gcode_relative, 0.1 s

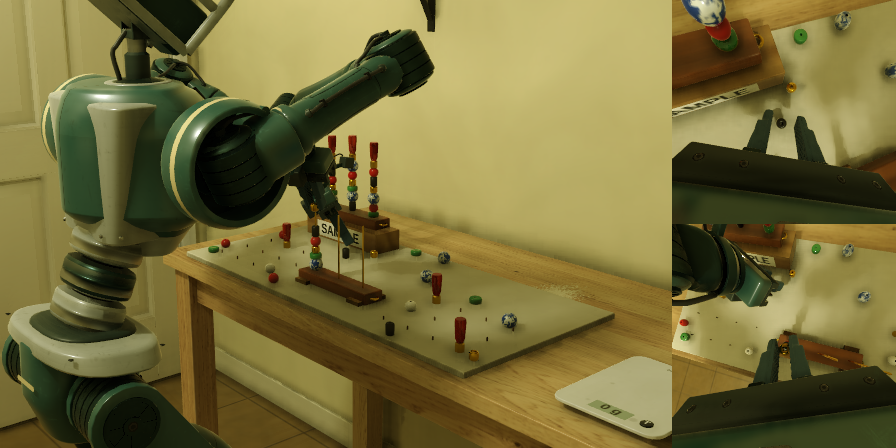R 421 71 173, 46 21 -87, 43 -90 1, 15. L 561 146 60, 43 -25 -87, -51 -86 -1, 31. Base. Camera -619 -1265 590, 61 75 -26, 77 -63 -1

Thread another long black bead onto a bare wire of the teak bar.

T1 G91 G1 X1.2 Y0.8 Z-1.6 A0.0 B0.0 C0.0 S10.5
T2 G91 G1 X-0.3 Y0.2 Z-3.7
